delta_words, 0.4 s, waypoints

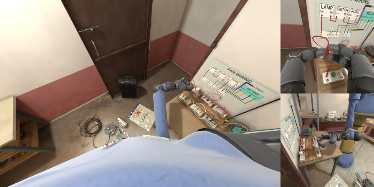R 473 707 556, 90 28 34, 37 -5 -93, 3, tips 0 -14 159, 15 11 160, -15 13 161. Base. Camera 1734, 0 84 54, 100 0 0

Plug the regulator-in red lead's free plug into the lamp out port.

R down 26 close 3t500506496i500494497m500494497 B500500500
